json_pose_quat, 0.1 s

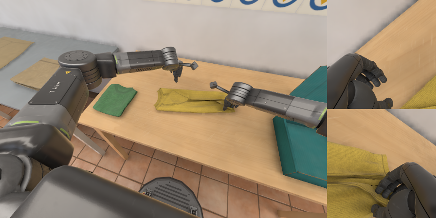R 581 -150 22, 0 0 -100, 94 -33 0, 19, tips 15 30 124, 21 64 126, 4 64 125, -13 65 122, -28 67 109. L 650 137 88, 9 -1 -100, -100 1 -9, 30, tips 15 -25 124, 21 -69 125, 4 -69 125, -13 -70 122, -28 -72 109. Base. Head 18 51. Camera 89 24 563, 56 20 -81, 32 -95 -2
{"right": {"position": [0.581, -0.150, 0.022], "rotation": [0.000, -0.815, -0.580, -0.001], "gripper": 0.019, "thumb": [0.015, 0.030, 0.124], "index": [0.021, 0.064, 0.126], "middle": [0.004, 0.064, 0.125], "ring": [-0.013, 0.065, 0.122], "little": [-0.028, 0.067, 0.109]}, "left": {"position": [0.650, 0.137, 0.088], "rotation": [0.030, -0.704, 0.709, -0.033], "gripper": 0.030, "thumb": [0.015, -0.025, 0.124], "index": [0.021, -0.069, 0.125], "middle": [0.004, -0.069, 0.125], "ring": [-0.013, -0.070, 0.122], "little": [-0.028, -0.072, 0.109]}, "base": [0.000, 0.000, 0.000], "head": [0.322, 0.888]}

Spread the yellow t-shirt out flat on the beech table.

{"right": {"position": [0.583, -0.151, 0.022], "gripper": 0.010, "thumb": [0.015, 0.034, 0.124], "index": [0.021, 0.058, 0.125], "middle": [0.004, 0.060, 0.125], "ring": [-0.013, 0.059, 0.122], "little": [-0.028, 0.062, 0.109]}, "left": {"thumb": [0.015, -0.024, 0.125], "index": [0.021, -0.070, 0.126]}}
